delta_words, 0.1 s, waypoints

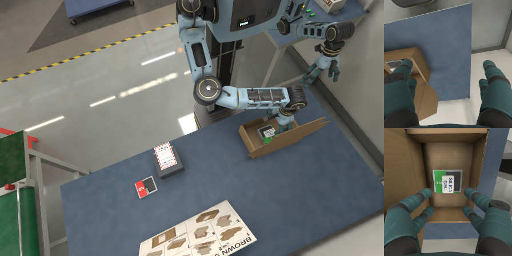R 312 857 377, 1 100 0, -35 0 94, 52, tips 19 -34 131, 19 34 131, -19 34 131, -19 -34 131. L 514 807 565, 6 96 -26, 98 -1 19, 112, tips 19 66 132, 19 -66 131, -19 -66 131, -19 66 131. Base. Camera 1811, -6 92 40, 100 7 0

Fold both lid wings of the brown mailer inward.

R left 70 up 48 near 29 tipaway 1 cw 11 tipright 5 close 32t500515499i500484499m500484499r500516499 L right 7 up 12 near 56 tipnear 12 cw 23 tipleft 5 close 33t500479500i500519500m500521500r500480500 B500501500
